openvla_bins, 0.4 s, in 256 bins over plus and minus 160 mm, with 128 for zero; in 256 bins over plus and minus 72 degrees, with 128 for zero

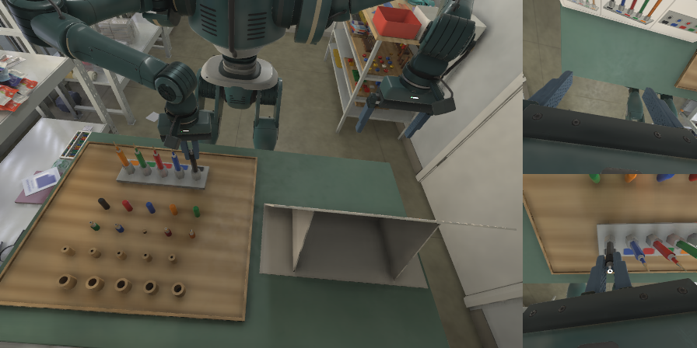R -180 -52 634, -9 58 81, -98 8 -17, 13. L 293 -107 579, -9 59 80, -99 -10 -3, 110. Base. Camera 1420, 9 -59 -80

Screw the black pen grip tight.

128 128 128 121 176 195 0 128 128 128 128 128 128 255 128 128 128
